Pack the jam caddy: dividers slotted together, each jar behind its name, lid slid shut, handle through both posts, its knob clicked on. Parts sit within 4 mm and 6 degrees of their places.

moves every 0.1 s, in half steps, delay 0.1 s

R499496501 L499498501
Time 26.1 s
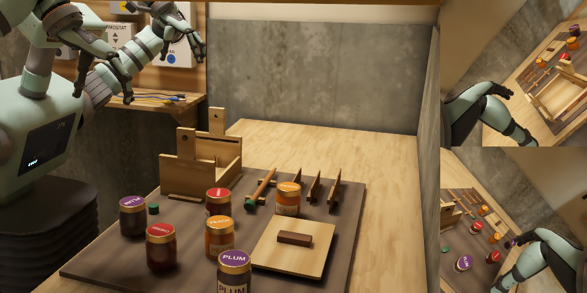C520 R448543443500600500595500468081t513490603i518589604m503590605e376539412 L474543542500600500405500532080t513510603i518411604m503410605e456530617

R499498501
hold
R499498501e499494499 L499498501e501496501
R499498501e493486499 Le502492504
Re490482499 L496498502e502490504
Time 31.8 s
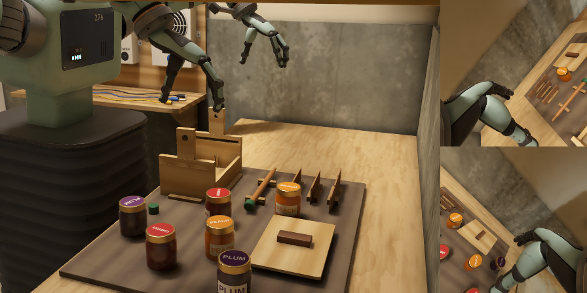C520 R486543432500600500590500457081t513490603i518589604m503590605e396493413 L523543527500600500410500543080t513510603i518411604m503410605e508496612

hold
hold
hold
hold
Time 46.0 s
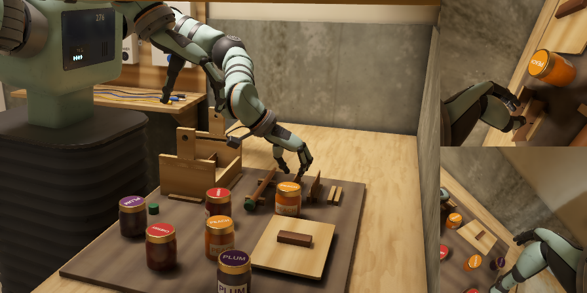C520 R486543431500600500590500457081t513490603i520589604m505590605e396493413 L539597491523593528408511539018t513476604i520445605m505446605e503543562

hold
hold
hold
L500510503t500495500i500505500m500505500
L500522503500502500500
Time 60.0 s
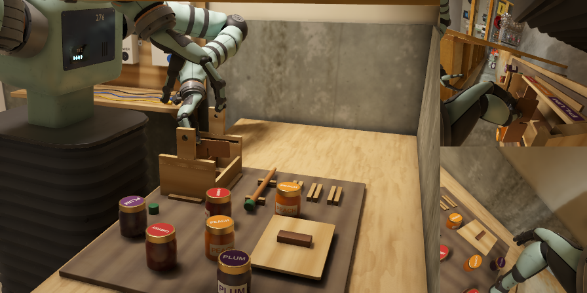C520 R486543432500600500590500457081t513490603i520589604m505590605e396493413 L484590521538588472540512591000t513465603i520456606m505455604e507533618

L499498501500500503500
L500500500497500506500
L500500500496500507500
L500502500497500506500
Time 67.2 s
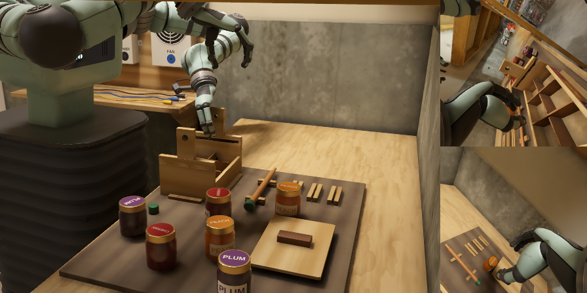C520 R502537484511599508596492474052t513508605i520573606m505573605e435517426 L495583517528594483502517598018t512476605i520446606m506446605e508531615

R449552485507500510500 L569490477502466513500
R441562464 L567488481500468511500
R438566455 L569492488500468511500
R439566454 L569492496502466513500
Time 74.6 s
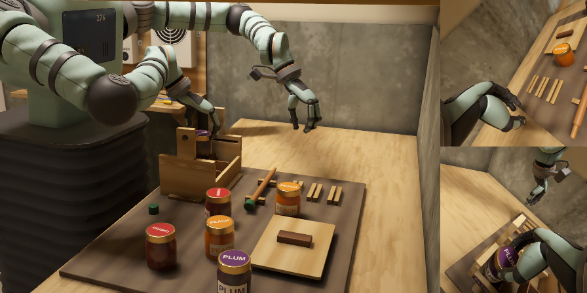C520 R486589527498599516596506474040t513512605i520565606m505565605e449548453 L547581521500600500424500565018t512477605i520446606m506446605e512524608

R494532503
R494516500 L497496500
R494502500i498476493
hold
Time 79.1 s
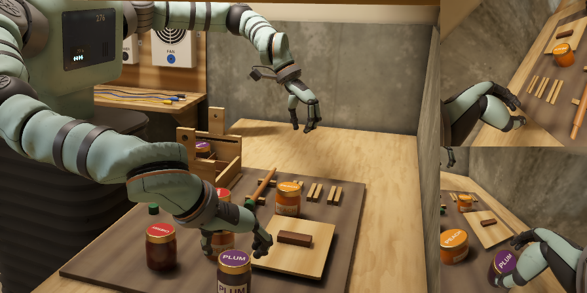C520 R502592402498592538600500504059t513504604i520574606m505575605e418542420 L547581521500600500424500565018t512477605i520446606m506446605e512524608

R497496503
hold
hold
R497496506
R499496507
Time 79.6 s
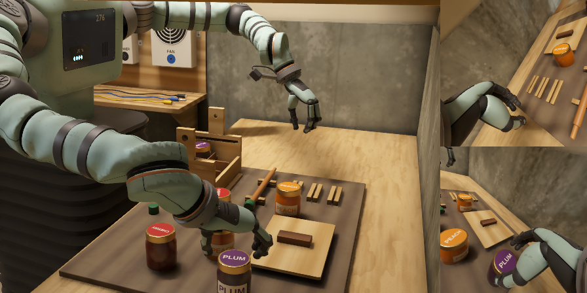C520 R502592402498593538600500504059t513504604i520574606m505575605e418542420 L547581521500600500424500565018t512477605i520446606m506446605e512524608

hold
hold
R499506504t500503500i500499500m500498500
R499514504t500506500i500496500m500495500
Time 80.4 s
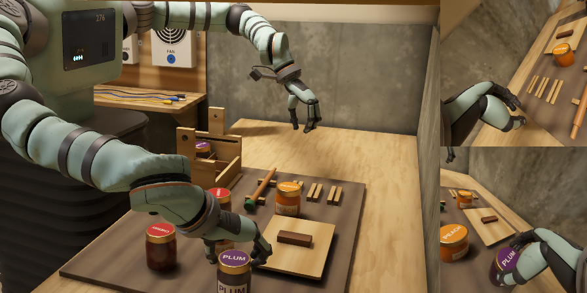C520 R503597402498593538600500504048t513510604i520570606m505570605e419544421 L547581521500600500424500565018t512477605i520446606m506446605e512524608

Rt500499500m501500500
Rt499500500i499500500m500499500
Rt501517498i499493499m500492498
Rt502533491i498485497m499484495
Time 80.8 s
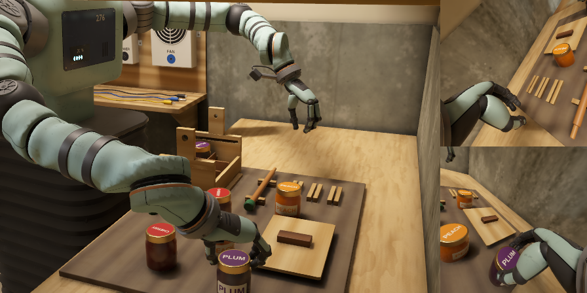C520 R503597402498593538600500504046t513510604i520568606m506569606e420544422 L547581521500600500424500565018t512477605i520446606m506446605e512524608

R497492503t504544483i498478495m499478493
R497470503
R499442504i498477494m500477492
R496420519
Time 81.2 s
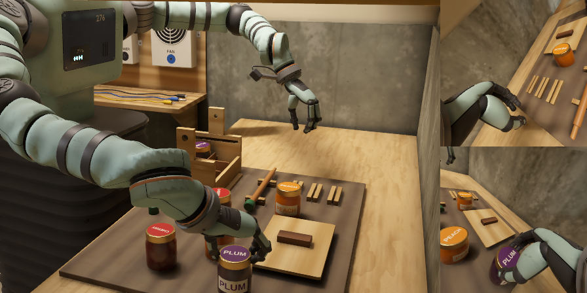C520 R503593402498593538600500504041t513514604i520567605m504567605e419543421 L547581521500600500424500565018t512477605i520446606m506446605e512524608

R493414540t504542482
R491434568500498500500e461470477
R489460594
R488474604
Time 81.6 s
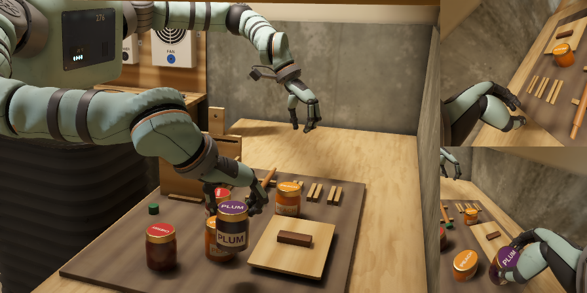C520 R502579413498593537600500505041t513514604i520566605m505567605e410536415 L547581521500600500424500565018t512477605i520446606m506446605e512524608

R489478605
R489478605
R489476605
R489476608
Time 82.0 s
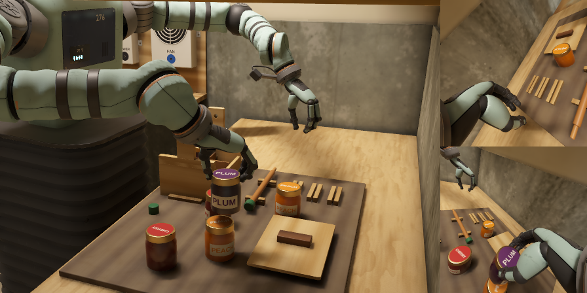C520 R499575436498593537600500504041t512514604i520566605m505567605e404533413 L547581521500600500424500565018t512477605i520446606m506446605e512524608

R488478607
R489476605
R489476605
R491478604
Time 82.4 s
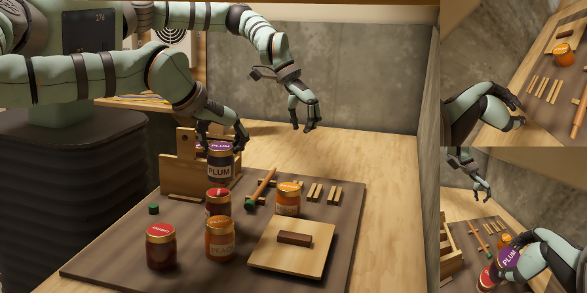C520 R497570459498593537600500504041t512514604i520566605m505567605e406531413 L547581521500600500424500565018t512477605i520446606m506446605e512524608

R491478604
R492480605
R496484606
R499488606
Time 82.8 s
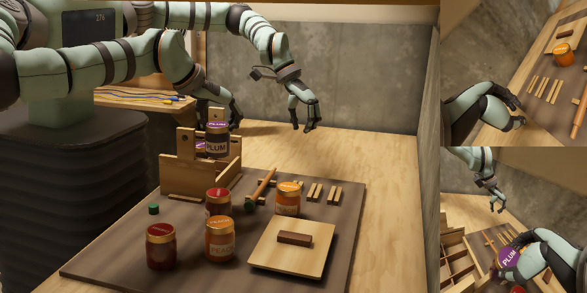C520 R496567482498593537600500505041t512514604i520566605m505567605e415530416 L547581521500600500424500565018t512477605i520446606m506446605e512524608

R502490603
R503492605
R505498603
R506512599
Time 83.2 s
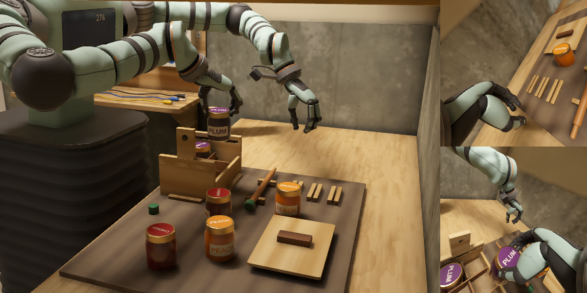C520 R497566505498593537600500505041t512514604i520566605m505567605e431533425 L547581521500600500424500565018t512477605i520446606m506446605e512524608

R504528586
R502538554
R499542521
R497526503
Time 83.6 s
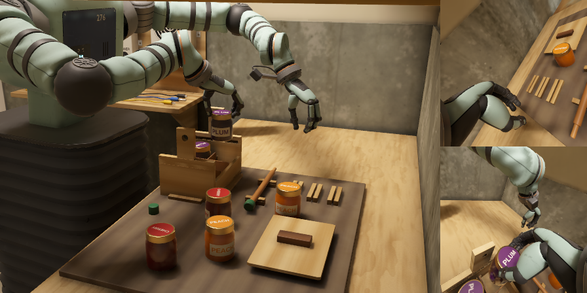C520 R499573521498593537600500505041t512514604i520566605m505567605e442538436 L547581521500600500424500565018t512477605i520446606m506446605e512524608

hold
R496498499501500499500
Rt506542482m499477493
hold
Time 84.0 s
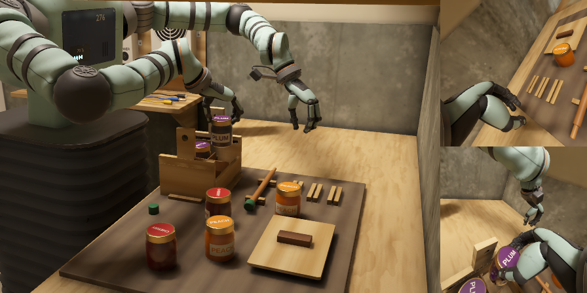C520 R498576521499593538600499505041t512514604i520566605m505567605e441541437 L547581521500600500424500565018t512477605i520446606m506446605e512524608

hold
hold
hold
R497496497
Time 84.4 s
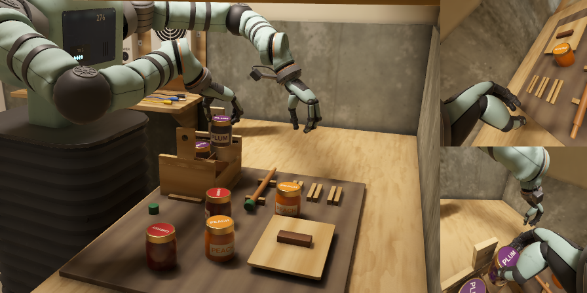C520 R498576521499593538600499505040t514514605i520567605m504567605e441542437 L547581521500600500424500565018t512477605i520446606m506446605e512524608

R497496494
hold
hold
hold
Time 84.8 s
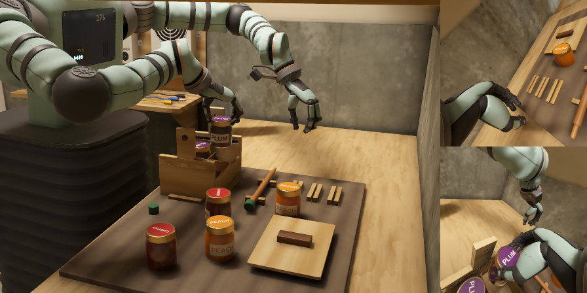C520 R498576520499593538600499505040t515514605i520567605m504567605e440542437 L547581521500600500424500565018t512477605i520446606m506446605e512524608

R500512506496500499500t502542482m501478493
R505530510493500499500
R503540508494500500500
R500544503
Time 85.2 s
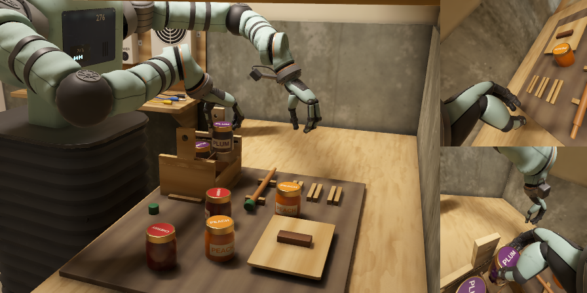C520 R499581521499594535600499505041t513514604i520566605m504567605e441543439 L547581521500600500424500565018t512477605i520446606m506446605e512524608

R497546500
R497544497
R497538497
R497530500
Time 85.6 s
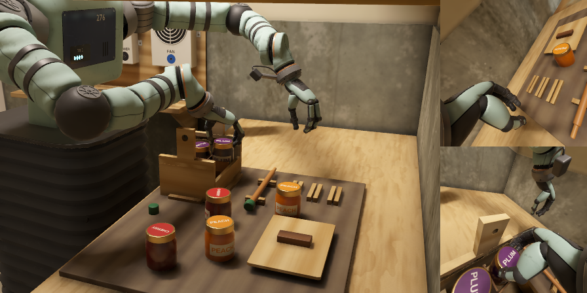C520 R500592521499594534600500505041t512514604i520566605m504567605e439550440 L547581521500600500424500565018t512477605i520446606m506446605e512524608

R497514500
R497502500
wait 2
R499500499t503533489i498482496m500482495
Rt501512498i499494499m500494499
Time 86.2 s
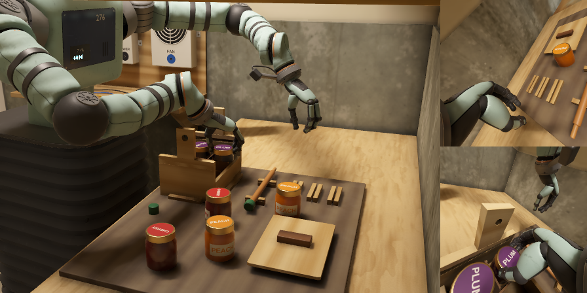C520 R500595522499594534600500505041t513514604i520566605m505567605e438553441 L547581521500600500424500565018t512477605i520446606m506446605e512524608

Rt500499500i500501500m500501500
Ri500501500
Rt500499500i500502500m500502500
Rt500499500i500502500m500502500
Rt500495499i500506500m500505500
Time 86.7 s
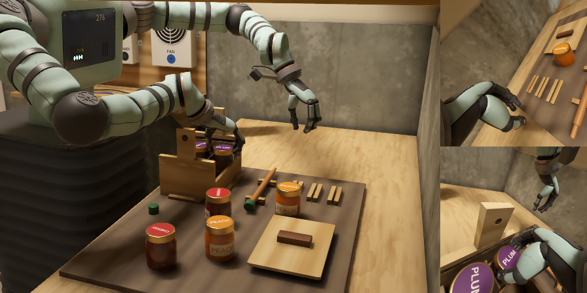C520 R500595521499594534600500505046t513510604i520569605m505570606e438553441 L547581521500600500424500565018t512477605i520446606m506446605e512524608

Rt500489499i500510500m500509500
Rt500492500i500507500m501507500
Rt500496501i500502500m501502500
R497492500t500501501i500497500m501498500
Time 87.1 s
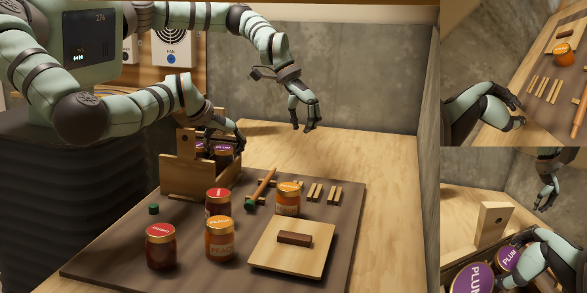C520 R500595521499594534600500505063t513502604i520577605m505577606e438553441 L547581521500600500424500565018t512477605i520446606m506446605e512524608

R497472500
R497452492499500499500
R501454458494500500500
R506466421492502500500
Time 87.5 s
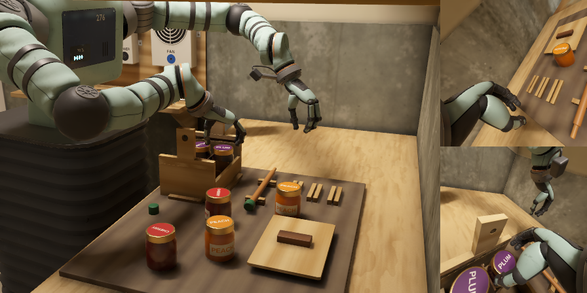C520 R500589520499594533600499505059t513503605i520575605m506575606e439550440 L547581521500600500424500565018t512477605i520446606m506446605e512524608

R508474404490502499500
R507476399489502500500
R502480398489502500500
R500484398489502500500
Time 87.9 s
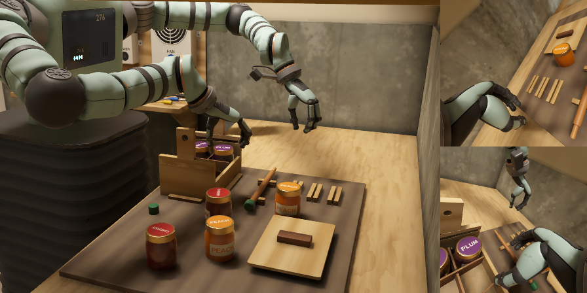C520 R502584498499597526600500503059t513504605i520574605m506575606e433541429 L547581521500600500424500565018t512477605i520446606m506446605e512524608

R498488400489502500500
R495492400490502499500
R492496397492502500500
R490498397490502502500
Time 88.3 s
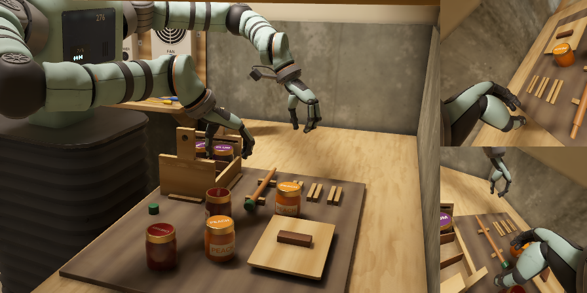C520 R501582475500598518600500502059t513504605i520574605m506575606e422534420 L547581521500600500424500565018t512477605i520446606m506446605e512524608

R488498399489500500500
R490496400489500500500
R490498400489502500500e466474484
R488502401489502500500
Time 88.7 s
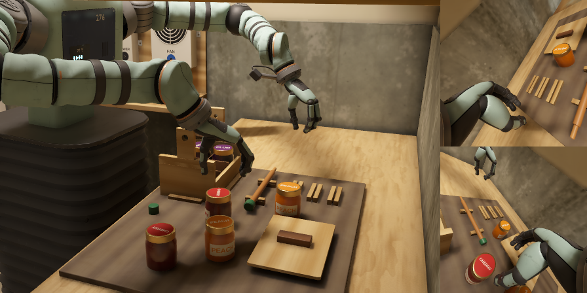C520 R499582452499599511600501501059t513504605i520574605m506575606e411529414 L547581521500600500424500565018t512477605i520446606m506446605e512524608

R490514406489502500500
R492528418489504500500
R493540449490502499500
R495544482493500499500
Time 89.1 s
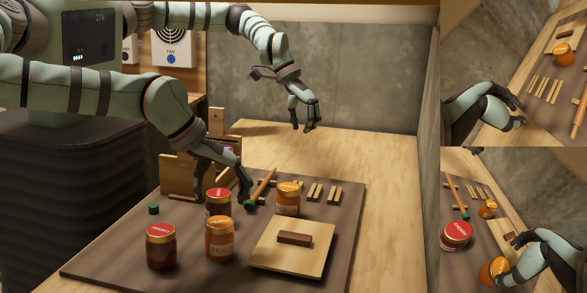C520 R497587432499600503600501499059t513504605i520574605m506575606e405527412 L547581521500600500424500565018t512477605i520446606m506446605e512524608

R499526499
R499506501497502500500
hold
hold
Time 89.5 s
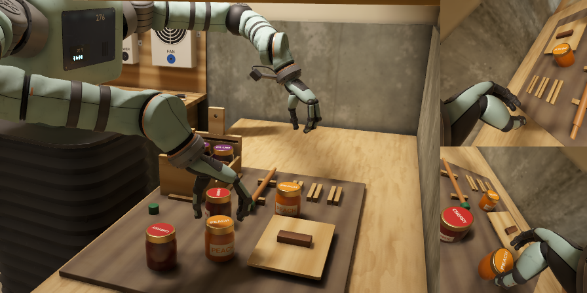C520 R497592431500600500600500499059t513504605i520574605m506575606e405530412 L547581521500600500424500565018t512477605i520446606m506446605e512524608

hold
hold
R500496503
R500496506
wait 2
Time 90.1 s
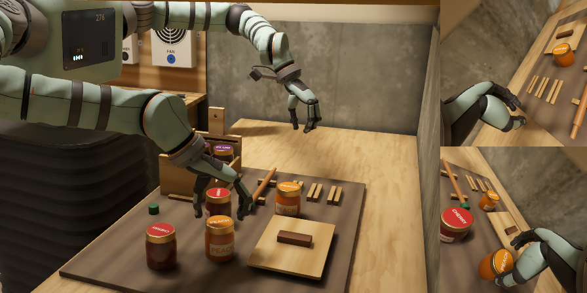C520 R497592431499600500600501499059t513504605i520574605m506575606e405530412 L547581521500600500424500565018t512477605i520446606m506446605e512524608

hold
R497506500t500503500i500495500m500495500
R497516500
R497518500i500495500m500495500
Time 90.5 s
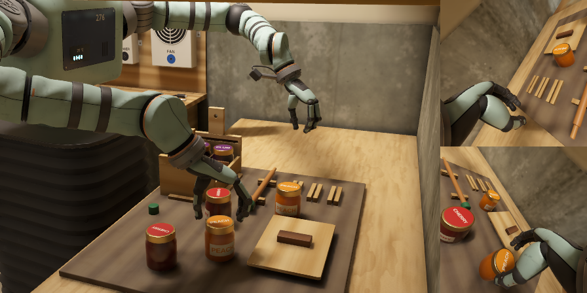C520 R497594431499600500600501499055t513505605i520572605m506573606e405530412 L547581521500600500424500565018t512477605i520446606m506446605e512524608

R497516500t500503500i500495500m500495500
R499508501t500503500i500495500m500495500
Ri500498500m500494500
R497498503t500503500i500501500m500494500
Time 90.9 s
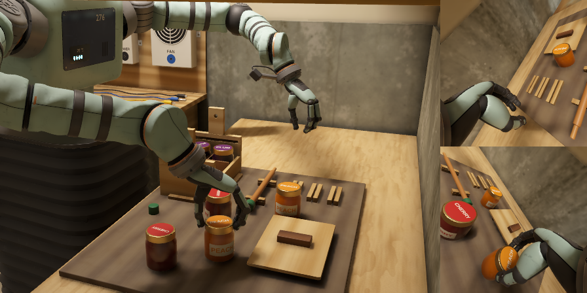C520 R497597431499600500600501499047t513508605i520567605m506567606e405533413 L547581521500600500424500565018t512477605i520446606m506446605e512524608

Rt500499500i500499500m500499500
Rt501516498i499491499m500492498
Rt502533492i498483497m499485495
R499492501t504544485i498478495m499479492
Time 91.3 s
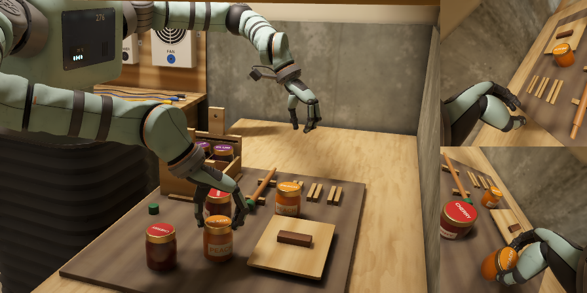C520 R497597431500600500600500499043t513509605i520565605m506565606e405533413 L547581521500600500424500565018t512477605i520446606m506446605e512524608

R499472501i498479494
R500446503t504544483i497476493m499476491
R500424514
R501414531m500476491
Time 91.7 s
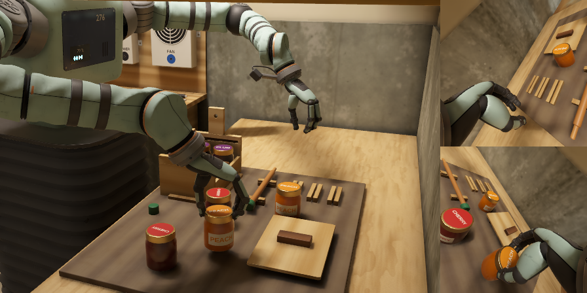C520 R497590432499600500600501499041t513511605i520564605m504564605e405530412 L547581521500600500424500565018t512477605i520446606m506446605e512524608

R503430561
R506454588
R507470597
R509472599
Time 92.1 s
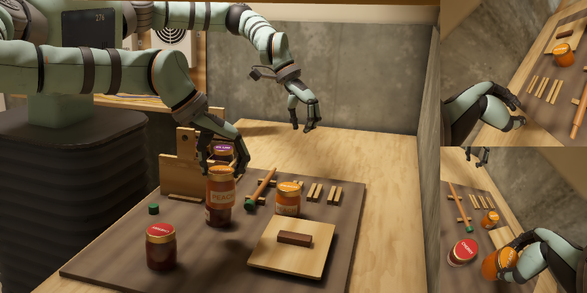C520 R499577446500600500600500499041t514511605i519564605m505564605e408524412 L547581521500600500424500565018t512477605i520446606m506446605e512524608

R508472600
R506472599
R506472599
R505472600501498501500t502543483
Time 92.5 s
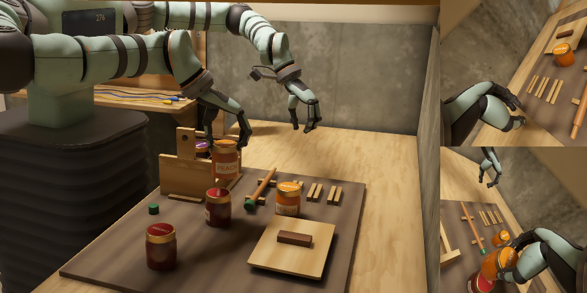C520 R501572468500600500600500499041t514511605i519564605m505564605e420524417 L547581521500600500424500565018t512477605i520446606m506446605e512524608

R498472599e563482538
R486476597
R470480593
R455486589
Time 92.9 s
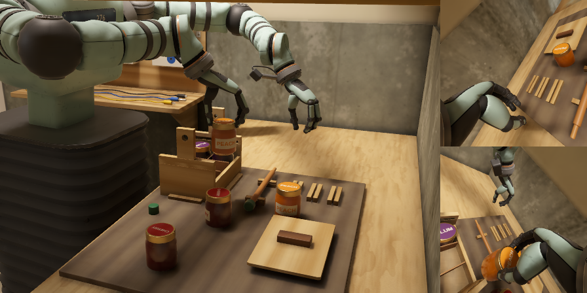C520 R499567490499600500600501499041t512511605i519564605m505564605e434521425 L547581521500600500424500565018t512477605i520446606m506446605e512524608

R442490583
R433496574
R433512569
R441530557
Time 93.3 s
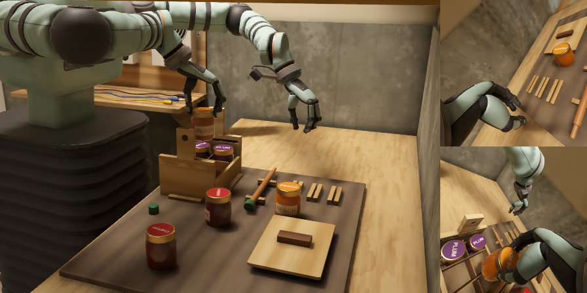C520 R487567507500600500600500499041t512511605i519564605m505564605e444518434 L547581521500600500424500565018t512477605i520446606m506446605e512524608

R462540535
R483540515
R494524503
hold
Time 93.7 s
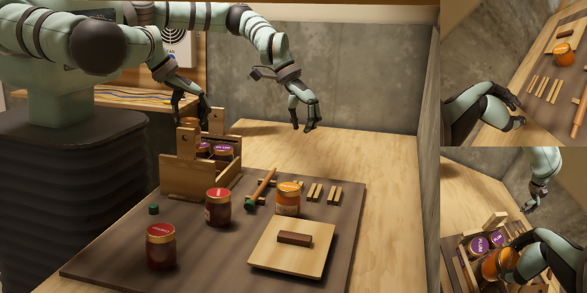C520 R480575514499600500600501500041t512511605i519564605m505564605e448522440 L547581521500600500424500565018t512477605i520446606m506446605e512524608

hold
R497496500
hold
hold
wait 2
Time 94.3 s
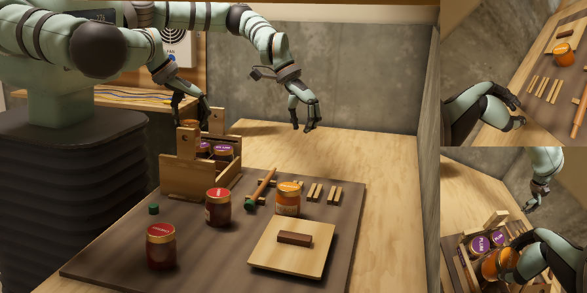C520 R480576514499600500600501500041t512511605i519564605m505564605e448523440 L547581521500600500424500565018t512477605i520446606m506446605e512524608

R497496497
hold
R496496499
hold
hold
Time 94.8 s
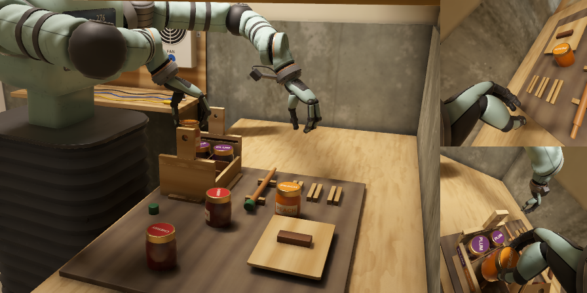C520 R480576514499600500600501500041t512511605i519564605m505564605e448523440 L547581521500600500424500565018t512477605i520446606m506446605e512524608

R500514500
R501532501500500497500
R501542501
R499544501
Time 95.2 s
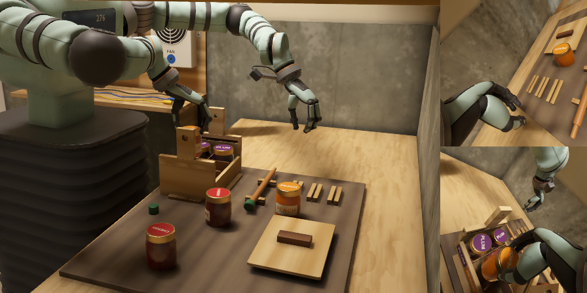C520 R481581514500600500600500500041t512511605i519564605m505564605e448527440 L547581521500600500424500565018t512477605i520446606m506446605e512524608

R497544500
R497544500
R496538502
R497530500
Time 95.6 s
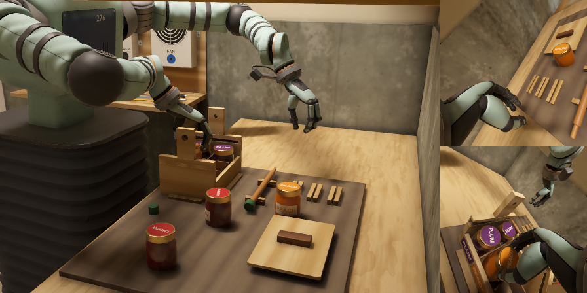C520 R481592514500600500600500500041t512511605i519564605m505564605e446535441 L547581521500600500424500565018t512477605i520446606m506446605e512524608

R497514500
hold
hold
R497500500t502534490i499482496m500482494
Rt500512498i500494499m500493498
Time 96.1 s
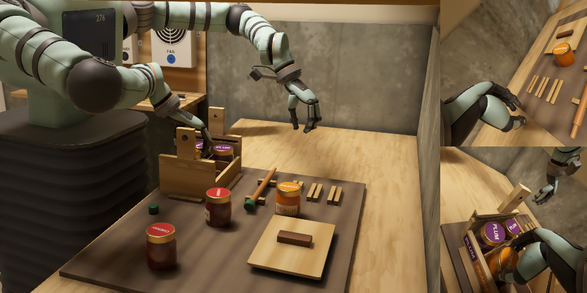C520 R481595514500600500600500500041t512511605i519564605m505564605e445539441 L547581521500600500424500565018t512477605i520446606m506446605e512524608

Rt500499500i500501500m500501500
Rt500499500i499502500
Rt500499500i499502500m500502500
Rt500499500i499502500m500502500
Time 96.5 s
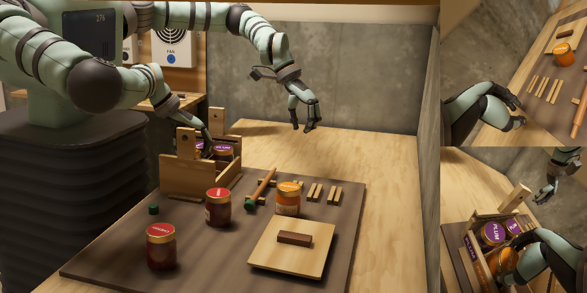C520 R481595514500600500600500500046t511508604i519566605m505566606e445539441 L547581521500600500424500565018t512477605i520446606m506446605e512524608

Rt501495500i500505500m500505500
Rt501491500i500512500m500511500
Rt501495500i501509500m500508500
Rt501499500i501504500m500503500
R497494500t500502500i501498500
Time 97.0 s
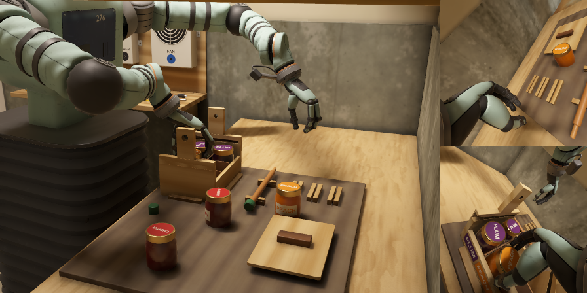C520 R481595514500600500600500500062t512501604i519576606m505575606e445539441 L547581521500600500424500565018t512477605i520446606m506446605e512524608

R499474499t500502500i500498500
R503454494500498500500
R529462472500494500500t500501500m501500500
R556480449500490500500
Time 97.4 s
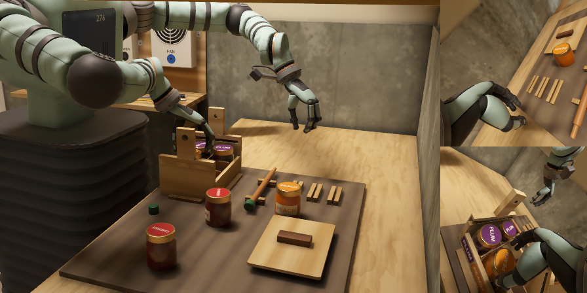C520 R481590514500600500600500500059t513503604i520575605m505575606e446535440 L547581521500600500424500565018t512477605i520446606m506446605e512524608

R570490434500488500500
R573492431501490499500
R574494432501490499500
R574494432499488499500e488480486
